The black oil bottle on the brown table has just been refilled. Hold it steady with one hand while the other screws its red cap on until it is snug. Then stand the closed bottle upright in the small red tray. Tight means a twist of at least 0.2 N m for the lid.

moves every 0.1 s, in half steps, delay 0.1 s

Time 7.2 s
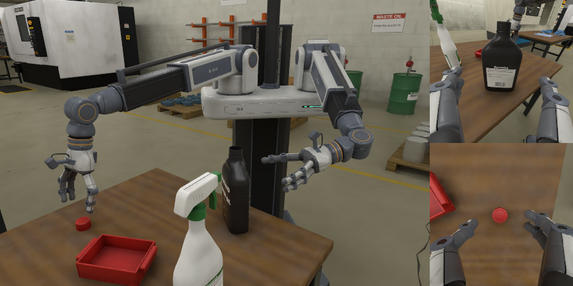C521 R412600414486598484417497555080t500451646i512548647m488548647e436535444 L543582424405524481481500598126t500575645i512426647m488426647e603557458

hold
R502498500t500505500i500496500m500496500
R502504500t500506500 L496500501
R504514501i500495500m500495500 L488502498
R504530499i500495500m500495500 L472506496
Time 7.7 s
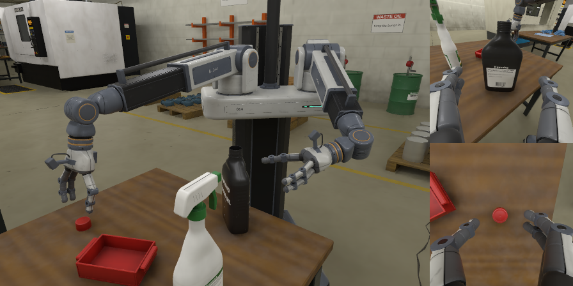C521 R412600414486598484417497555074t500454646i512545647m488545647e436535444 L542582423405524481481500598126t500575645i512426647m488426647e603558458

R504544499t500503500i500495500m500495500 L457512492
R504548501t500501500i500499500m500499500 L441518490
R502542500500500502500t500509499i500494499m500494499 L433520489
R502530500t500502500i500498500m500498500 L435518489
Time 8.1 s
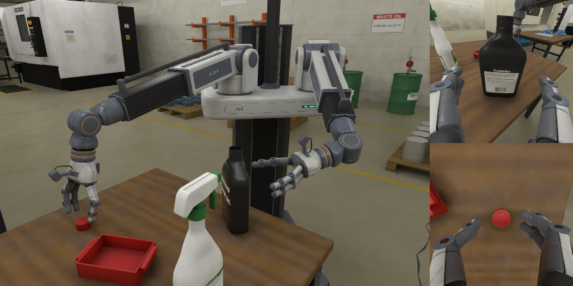C521 R413609414486598484417497555066t500458646i512541647m488541647e436543443 L533585422405524481481500598126t500575645i512426647m488426647e595560455

R502516502t500508499i500493499m500493499 L445516491
R502504502t500498500i500501500m500501500 L458512494
L470508496
L482504498
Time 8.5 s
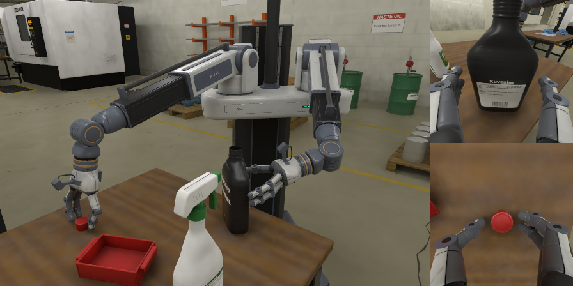C521 R413614414486598484417497555057t500463645i512537646m488537646e437547443 L520590419405524481481500598126t500575645i512426647m488426647e584564452

L492500499
hold
L502496502
hold
hold
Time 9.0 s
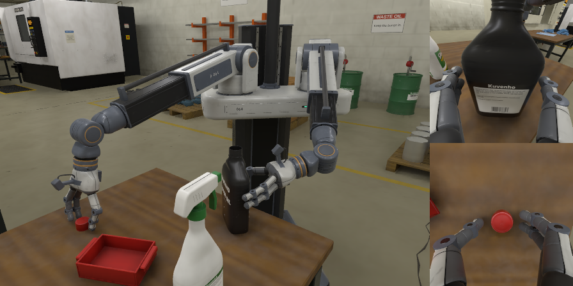C521 R413614414486598484417497555061t500460645i512538646m488538646e437547443 L518590419405524481481500598126t500575645i512426647m488426647e583565452

R502500500t500504500i500496500m500496500 Lt500496500i500504500m500504500
R502502500t500505500i500495500m500495500 Lt500495500i500505500m500505500
Rt500505500i500495500m500495500 Lt500495500i500505500m500505500
R502498502t500505500i500495500m500495500 Lt500496500i500504500m500504500
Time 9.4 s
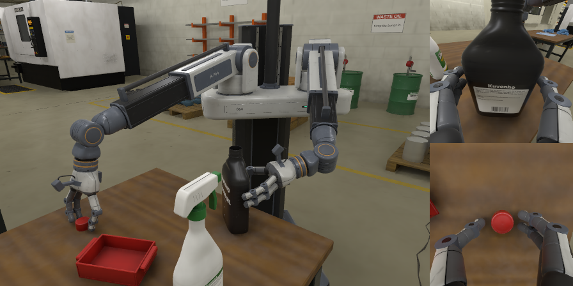C521 R413614414486598484417497555053t500464645i512535646m488535646e437547443 L518590419405524481481500598122t500570646i512431647m488431647e583565452

Rt500505500i500495500m500495500 Lt500496500i500505500m500505500
Rt500505500i500495500m500495500 Li500504500m500504500
Rt500505500i500495500m500495500 Lt500497500i500504500m500504500
Rt500505500i500495500m500495500 Lt500497500i500501500m500504500
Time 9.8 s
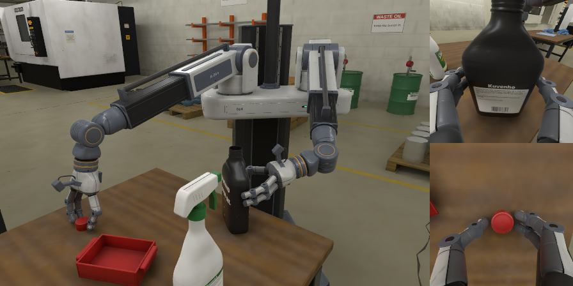C521 R413614414486598484417497555043t500469645i512530646m488530646e437547443 L518590419405524481481500598114t500567646i512435647m488436647e583565452

R502490502t500505500i500495500m500495500 Lt500501500m500501500
R502478500500498500500t500505500i500495500m500495500 Lt500491503i500508502m500507502
R506458499502494500500t500505500i500495500m500495500 Lt500480503i500516502m500515502
R512442498502486500500t500501500i500499500m500499500 Lt500473503i500521503m500521503
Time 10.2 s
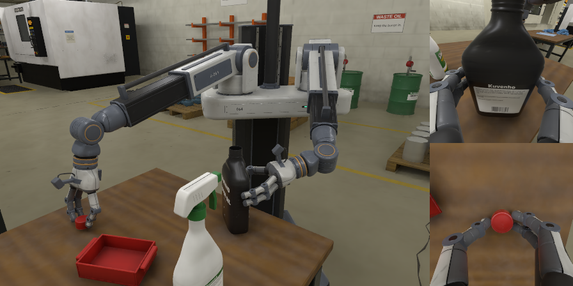C521 R413610414486598484416496554034t500474646i512525647m488525647e437544443 L518590419405524481481500598111t500565646i512437647m488437647e583565452

R525434491506466503500t500510497i500494498m500494498
R540434487509448505500t500519493i500487496m500487496 Lt500473502i500522502m500522502
R551438483513434508500t500524490i500482494m500482494 Lt500473501
R557442483513426508500
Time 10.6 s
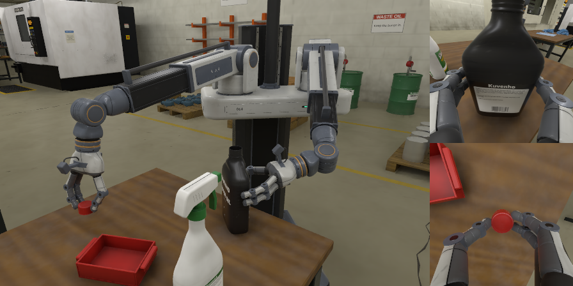C521 R421597411487598486403491521030t500477645i512524646m488524646e443532440 L518590419405524481481500598109t500564647i512438647m488438647e583565452

R561444484513422508500t500523491i500481494m500481494
R562444488515422508500t500522491
R562444490515422506500
R562444490513422506500
